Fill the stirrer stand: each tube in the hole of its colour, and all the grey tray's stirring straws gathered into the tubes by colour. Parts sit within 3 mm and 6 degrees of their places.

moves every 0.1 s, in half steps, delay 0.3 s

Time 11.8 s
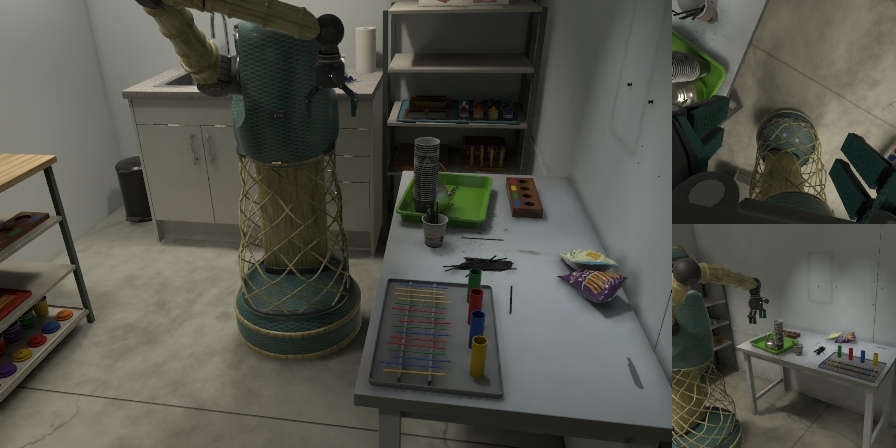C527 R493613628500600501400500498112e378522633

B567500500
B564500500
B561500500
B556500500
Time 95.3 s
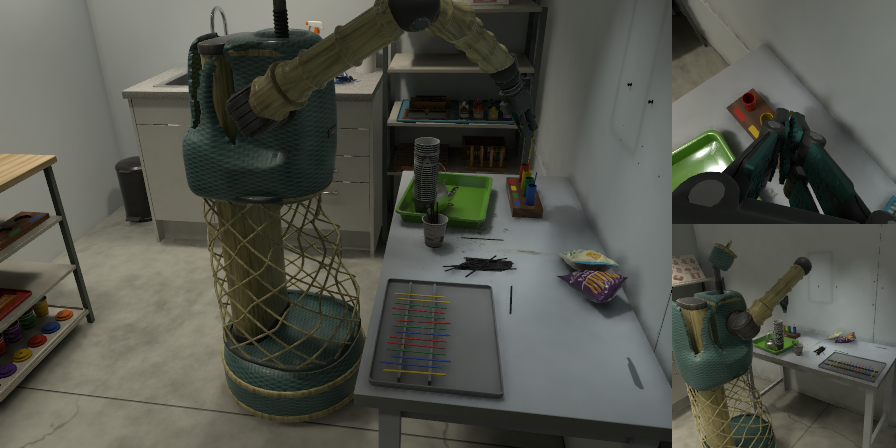C527 R646637665547586519537500407003e543535576

R501552509
R501558504e518526510
R501564504
R500570500
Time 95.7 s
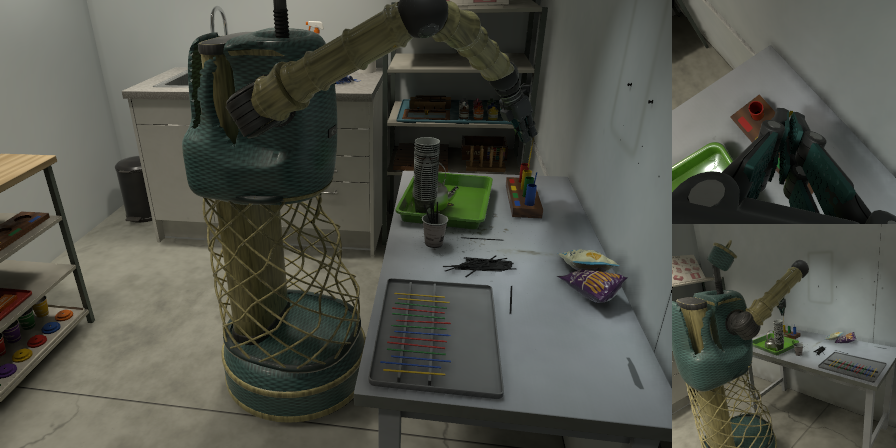C527 R648645672547586519537501407003e549539583

R500566500
R497560501e518528510
R501534498e510520501
R499510497502500501500e503506499
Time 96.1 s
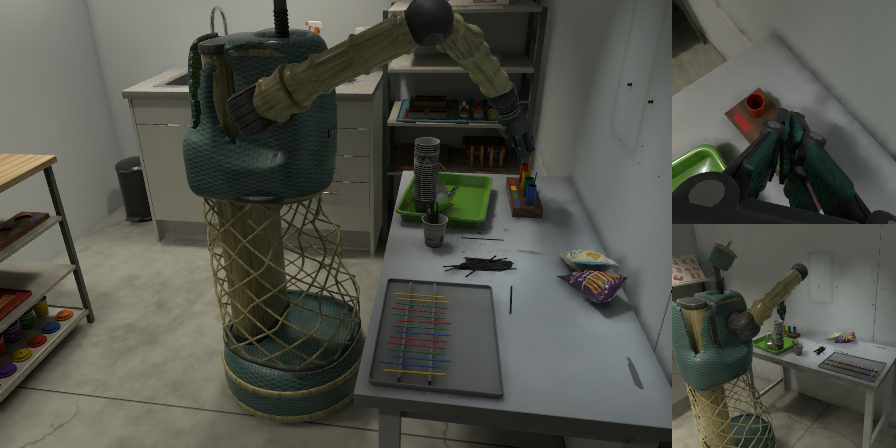C527 R649661672547586519537501407003e554546588

R498498499e499498497
hold
R502500501500500500505
hold
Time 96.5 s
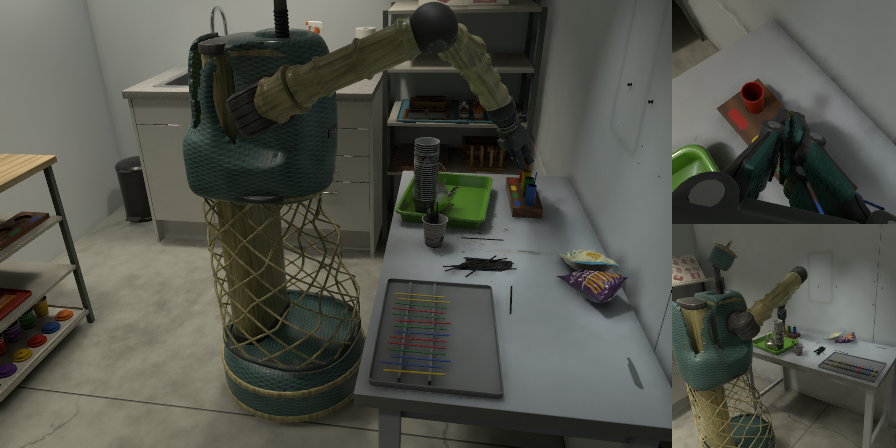C527 R648667672547586520537501407003e555548588

hold
hold
R498496499
R492482497
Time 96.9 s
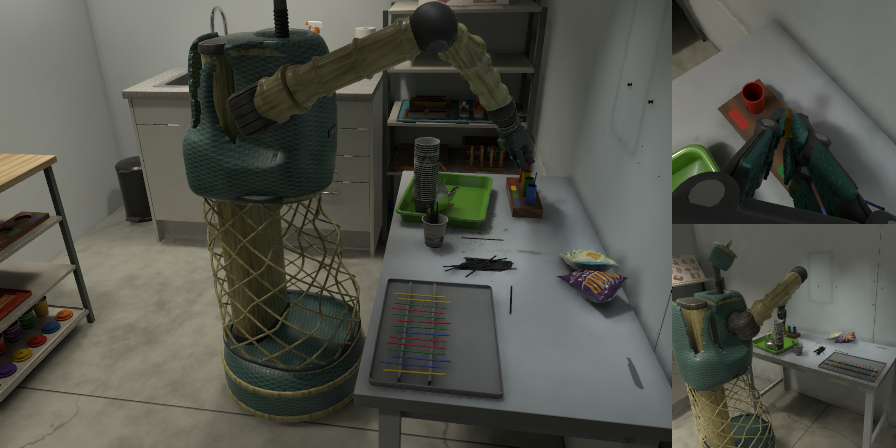C527 R649667672547586520537501407011e555548588

R486468493
R477464486499504510500e485486476
R474468476497506520500e487500464
R468478463497508527500e487508453
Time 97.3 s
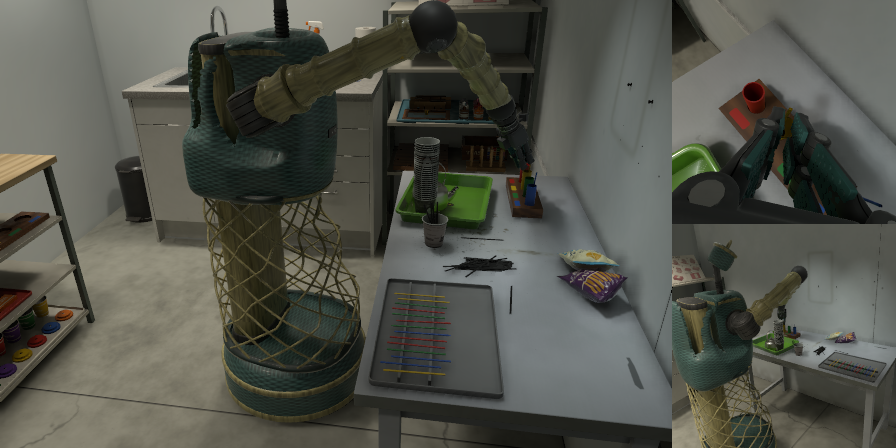C527 R648664672547586520537501407011e554545587

R460482446496508530500e484510443
R451486428498508531500e478508435
R448490414498508531500e471506431
R444496406496508528500e468508427
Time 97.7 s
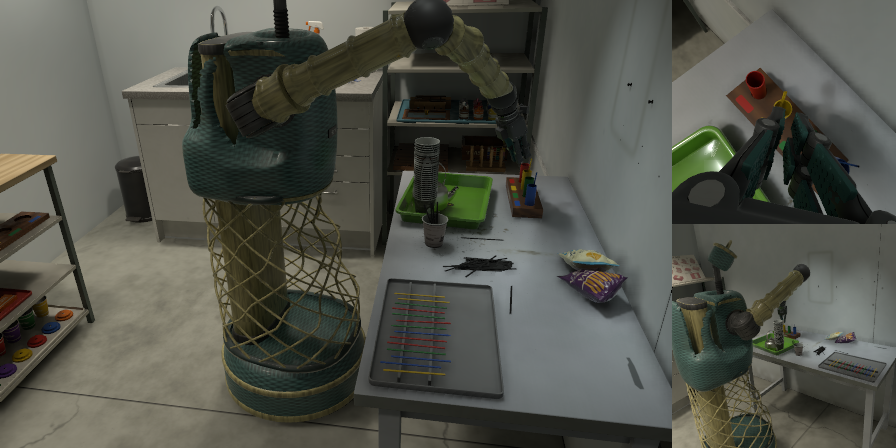C527 R642659667538591517533504406011e551545580

R443502404496508528500e466510429
R445506402497506527500e466510433
R446508400498506525500e464510434
R446510400496506524500e463510436
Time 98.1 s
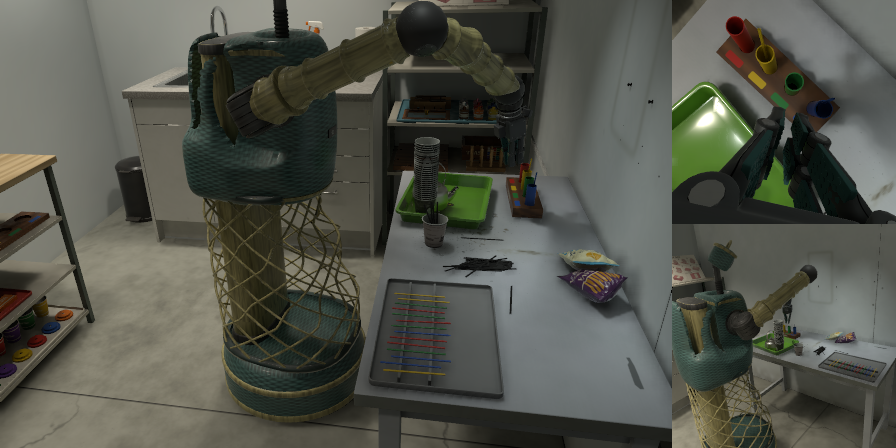C527 R631656650518597514526509404011e545546565

R446512400496506522500e462512440
R448514401496506522500e461512442
R448516401496506522500e462512446
R448516401496506522500e461512448
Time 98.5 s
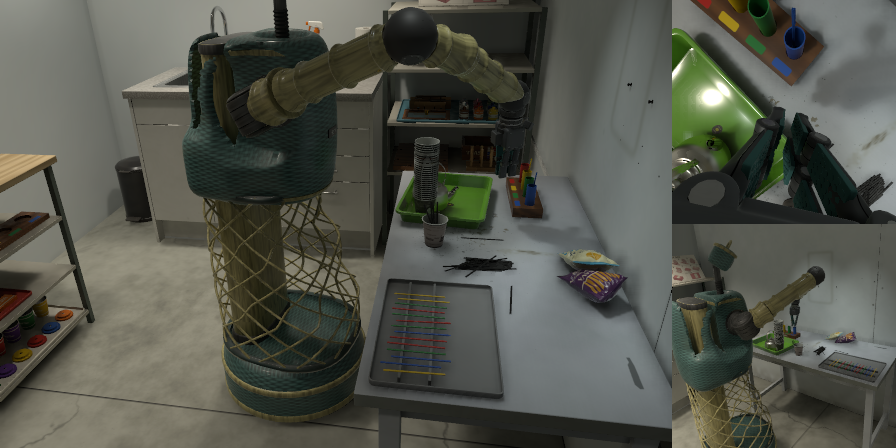C527 R618658626500599511519511402011e535549547

R448516401496506522500e460514450
R448516401497506520500e463514455
R448518401497506520500e462514457
R448520401496506522500e463516460
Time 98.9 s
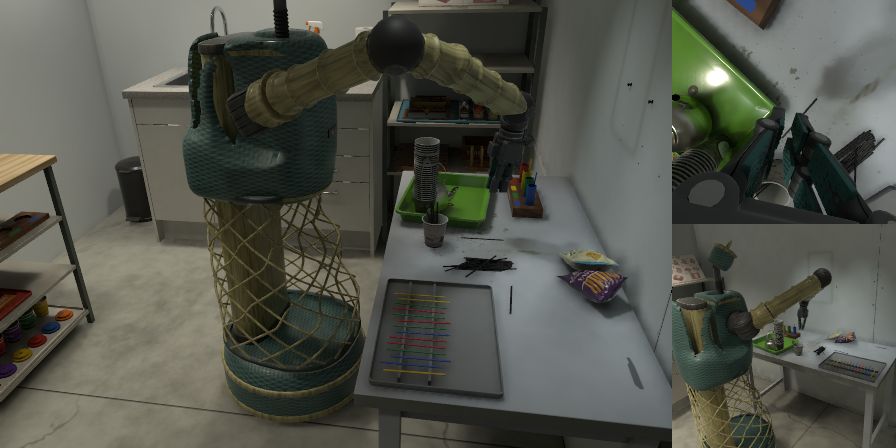C527 R608661607487599510513512402011e528550538

R450520402496506522500e465520460
R450520402496506522500e466518463
R448520401496506522500e467516467
R448522401496504522500e470516470
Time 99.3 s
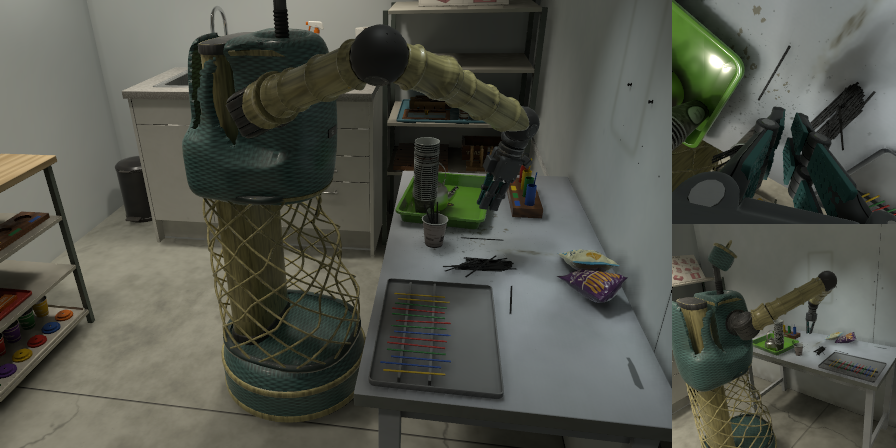C527 R596665584472595510506512401011e517555526

R450522402496504522500e473518474
R451522404496506522500e477522475
R449524404496508524500e480522478
R447524403495508526500e485522482
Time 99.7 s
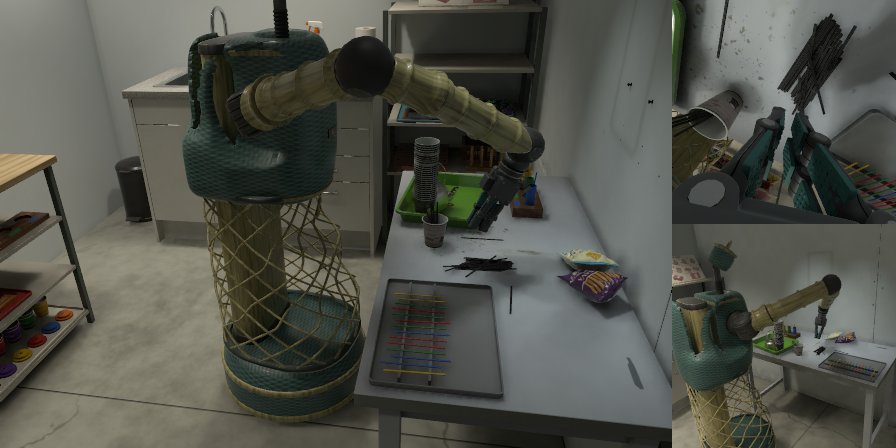C527 R586668565459591510501511401011e512557521

R446526405496506528500e491526484
R449526410496506528500e500528489
R453526418496508530500e508530494
R459524435496508530500e517534500
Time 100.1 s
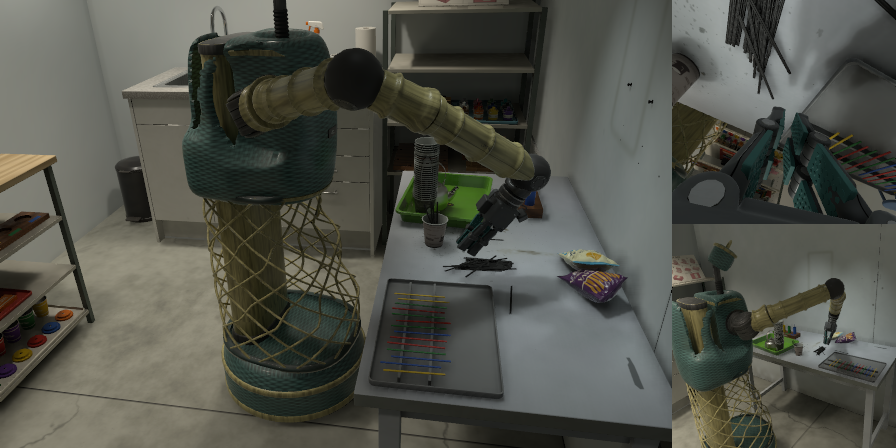C527 R575673545445583511493509401011e507562516

R467520450494508530500e524534504
R475516468494508528500
R482510485496506524500
R491506495497502514500
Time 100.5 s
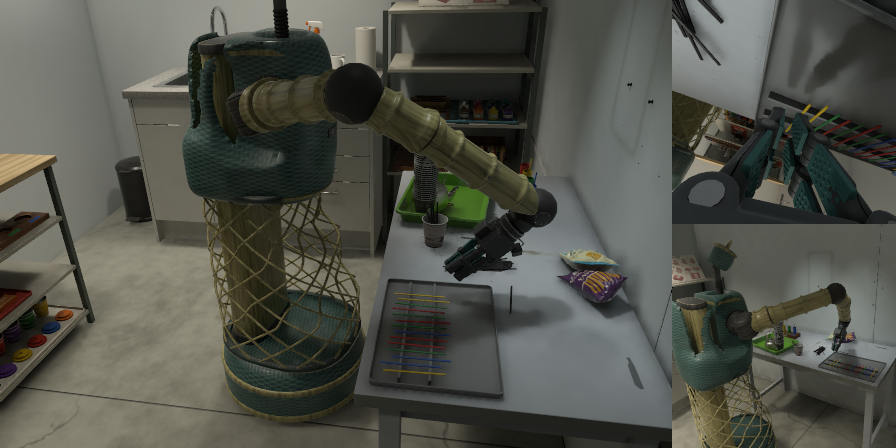C527 R564679526428568514485505401011e509570514

hold
hold
R501498503
hold
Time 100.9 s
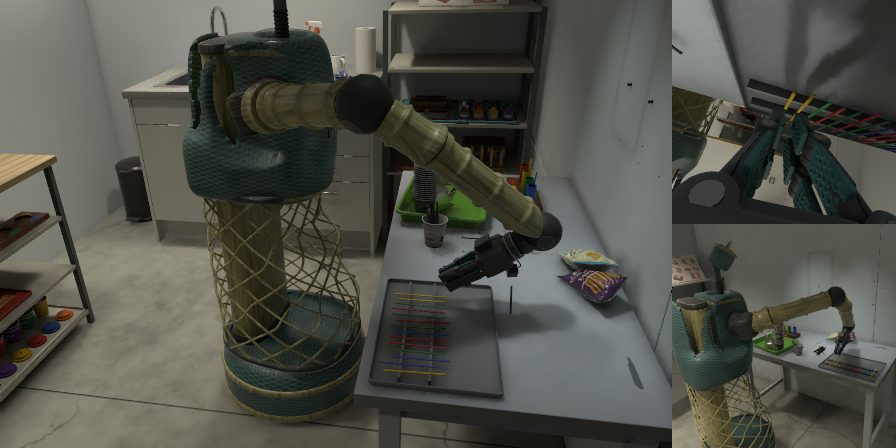C527 R561681523420558516481500402011e512574515

hold
R501498503
hold
hold
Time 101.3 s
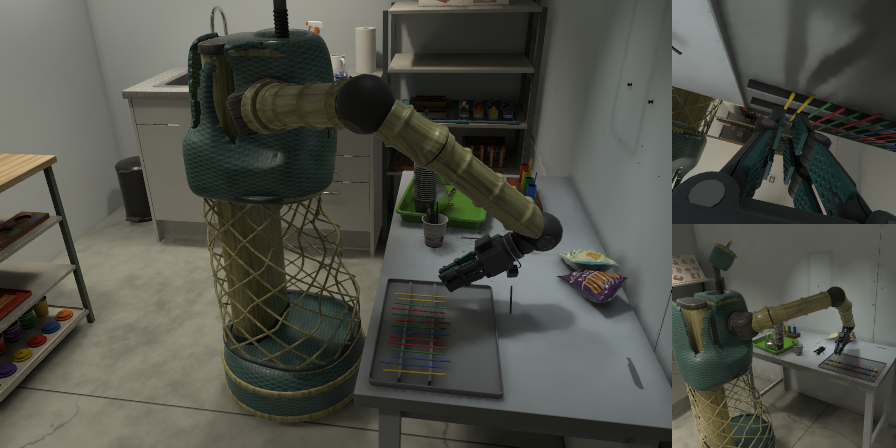C527 R561681523420558515481500402011e512574516

R500498500
R498498499
R493508502
R485522505
R483532507
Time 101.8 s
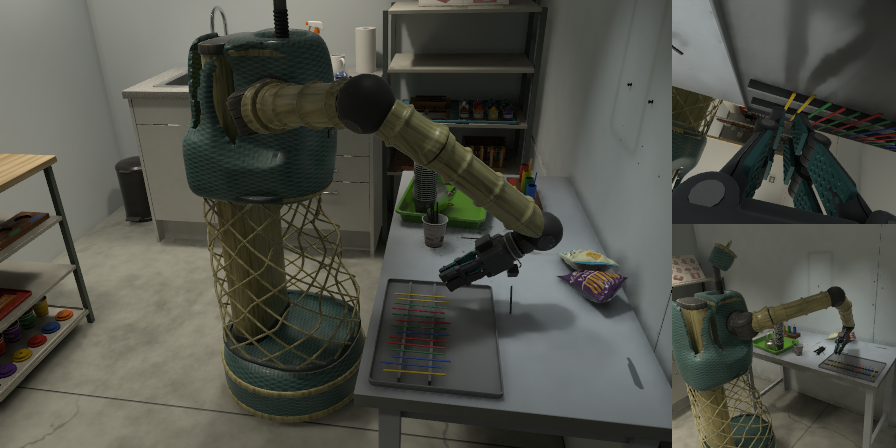C527 R561681523420558515481500402011e513573516

R483534505
R488526504
hold
hold
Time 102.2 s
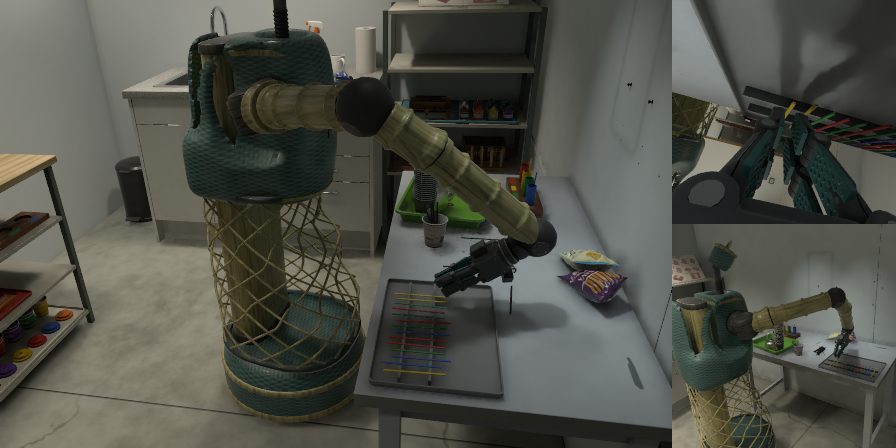C527 R558686524420558515481500402011e512575515

R500498500
hold
hold
R499498502500500500496
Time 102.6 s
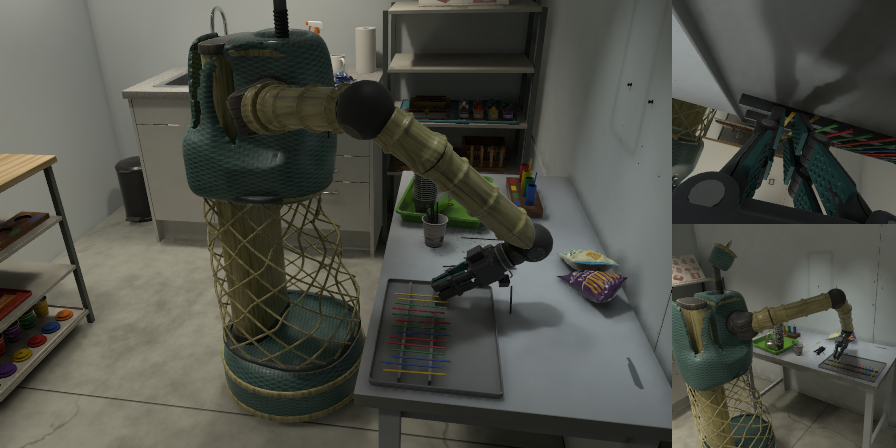C527 R557688524420558515481500402011e512576515

hold
hold
R500500500
hold
hold
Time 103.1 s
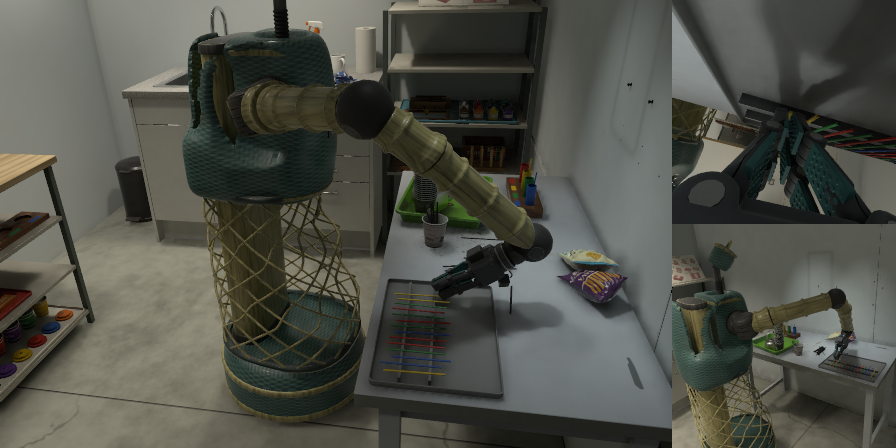C527 R557688524420558515481500402004e512576515

hold
R499482502e491496495
R501464503501500498500
R504448506501498490500
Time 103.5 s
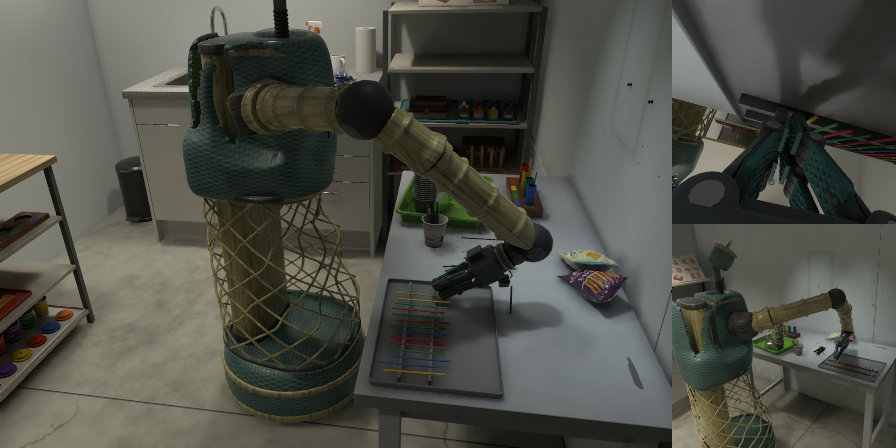C527 R557688524420558515481500402003e512576515

R510436514503494480500
R520428528503492473500e453442490
R529424544502490471500e456444493
R537428558502490471500e468448501
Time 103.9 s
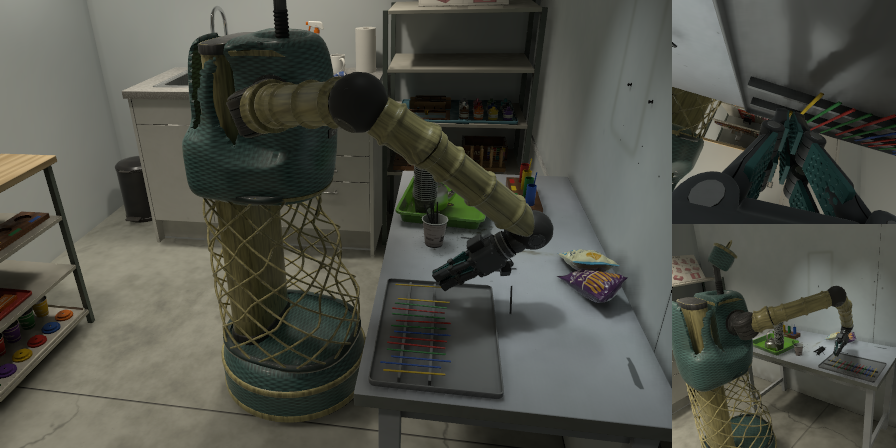C527 R558678525424563514483502401003e506568513

R544432568504492472500e478452507
R546440575505494474500e490460511
R549444577504494476500e499464515
R552450580502494477500e508468520
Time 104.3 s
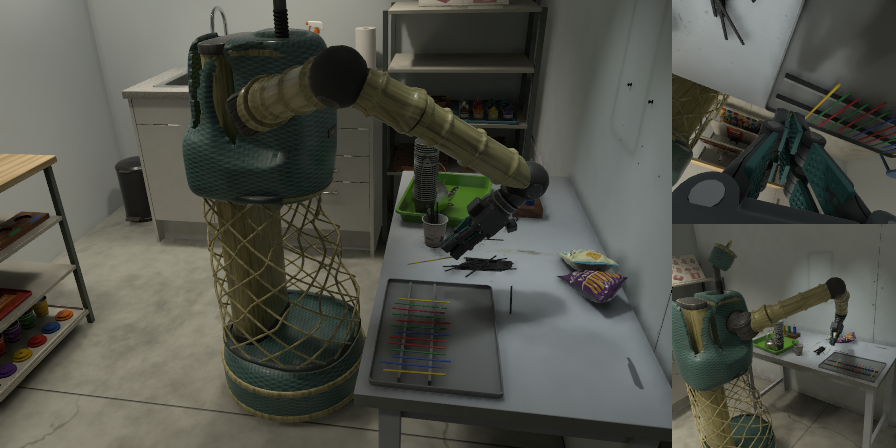C527 R566663537439578510492507401003e499557513

R553454584504494478500e514472522
R552458586504494478500e517474523
R552460586504494478500e522474527
R554462587503494480500e526478528
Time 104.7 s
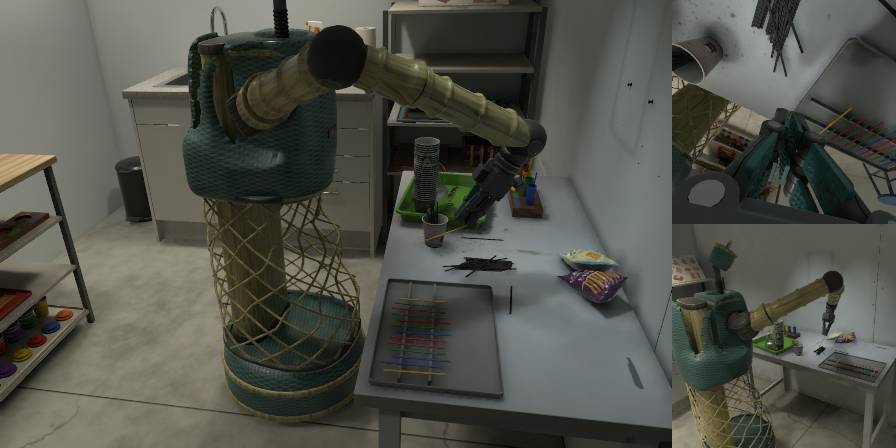C527 R577652554453588509498509400003e500549517

R556466589503494480500e530482530
R556468589503494480500e533482533
R556470589503494480500e532480535
R556472589503494480500e534482537
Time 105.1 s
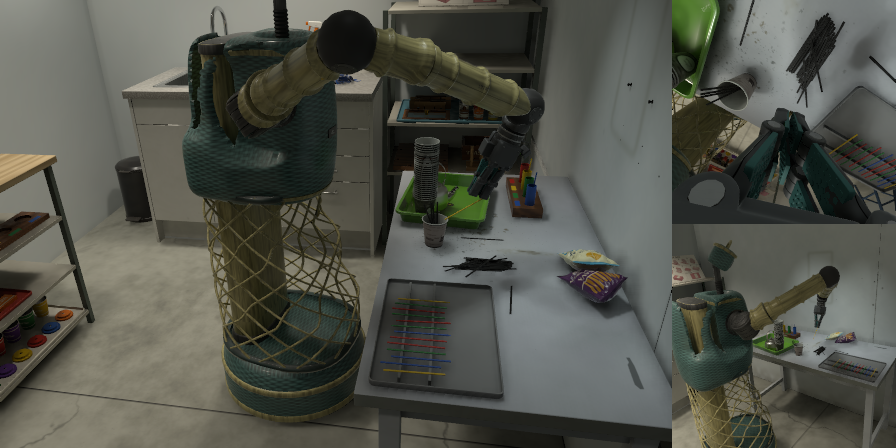C527 R587644571465593508504510401003e504545522

R556474589503494480500e535484540
R558476588505496480500e537486540
R557478590505496480500e538486543
R557482592503494480500e539488546
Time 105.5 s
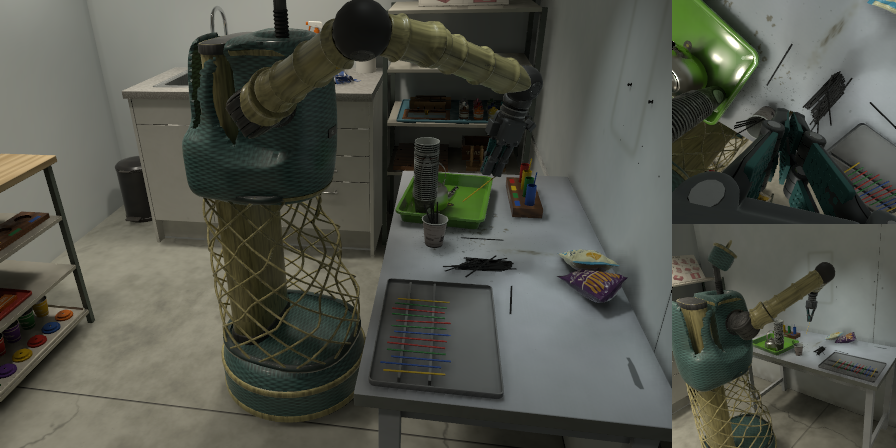C527 R599638590479597508511511401003e512541530

R557482590502494477500e537490545
R557484590504494478500e537490547
R557484590504494478500e538490549
R559488593504494478500e539492552
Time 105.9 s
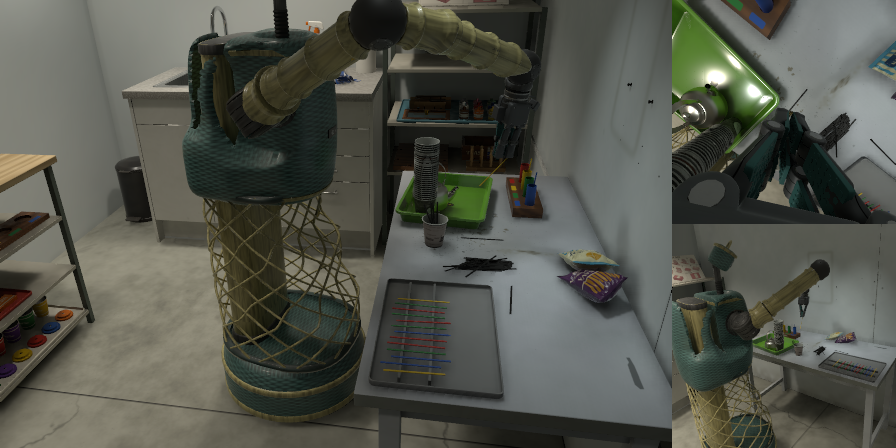C527 R613633612495599509517510402003e522537542

R559492593504494476500e536494553
R559494593503492473500e536494555
R557496592503492473500e534494554
R557500592504492470500e533494556
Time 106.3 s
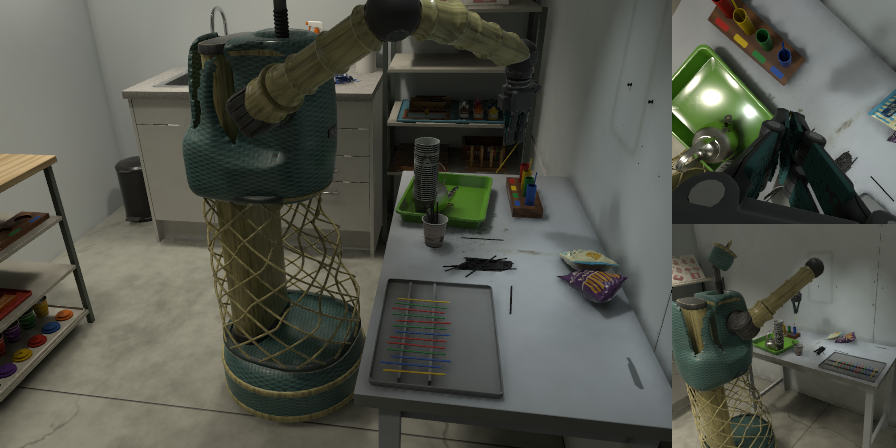C527 R624630629508599512522510403003e529535551

R555508585505492468500e529494555
R548512574502490469500e523494550
R538516560502490469500e516492544
R527520543504492472500
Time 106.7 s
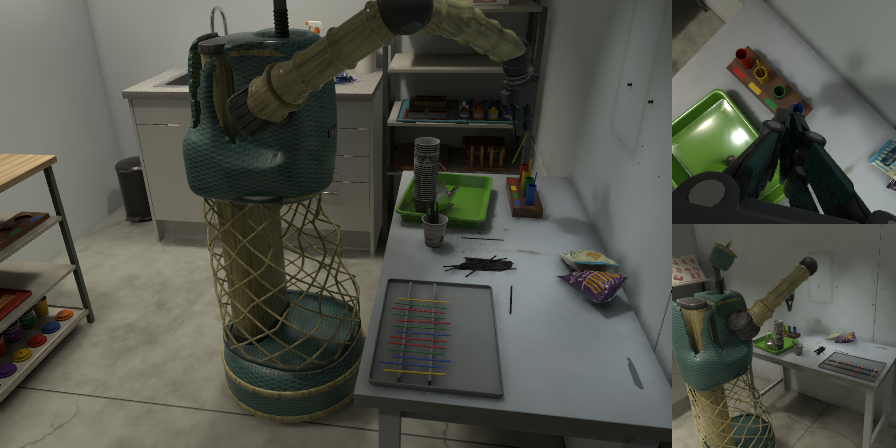C527 R637630649527595515530506405003e536534563

R518520527504494476500
R510514514503496486500
hold
hold
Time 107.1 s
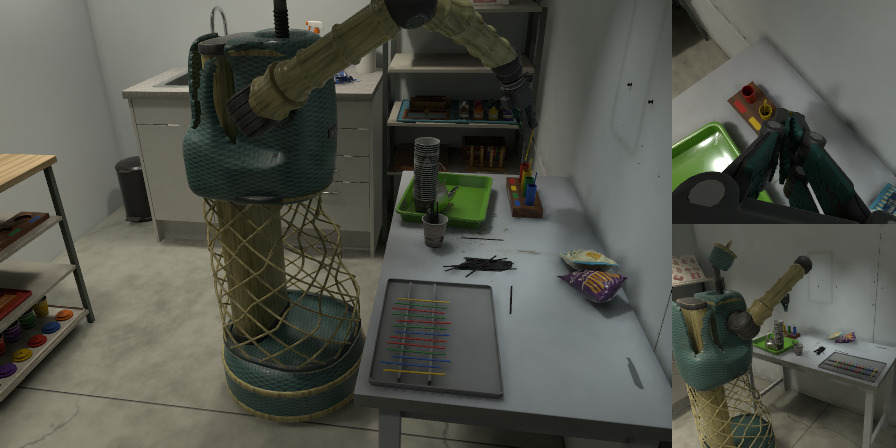C527 R644633661545587519537501407003e540532573

hold
hold
R499500497
R502504505
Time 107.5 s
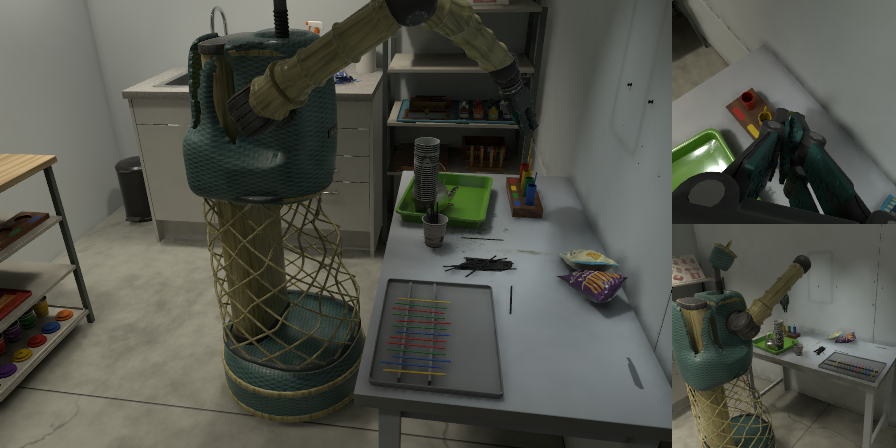C527 R645634662548585520538500407003e541531575

R509512518
R512522532
R515530541e527516539
R514536539e527518537
R510542525e524518529
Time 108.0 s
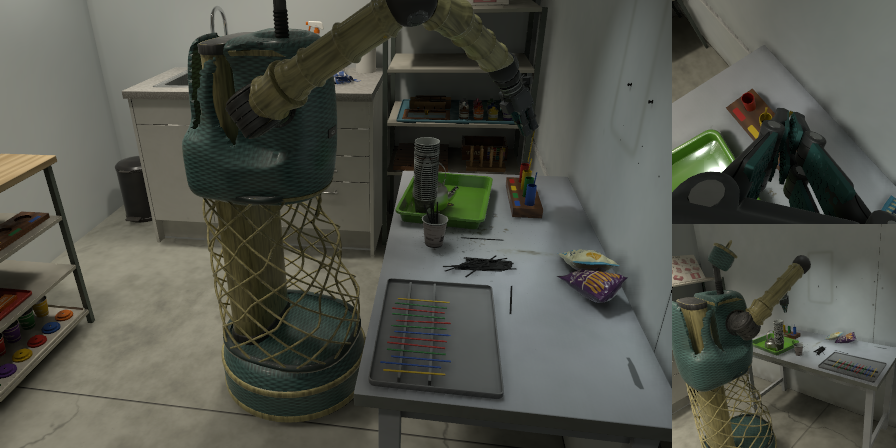C527 R646636664548585520538500407003e543532579

R505548510e520518522
R501554504e517520517
R499560502e517522517
R500568500e521526520
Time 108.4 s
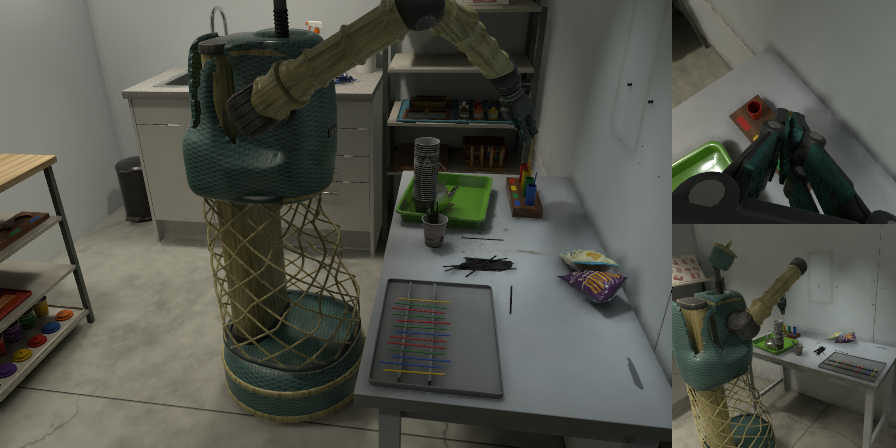C527 R649643671548586520538500407003e547535585

R500568500e521526520
R500564500e519526517
R498546499e514520514
R499520497e505508504
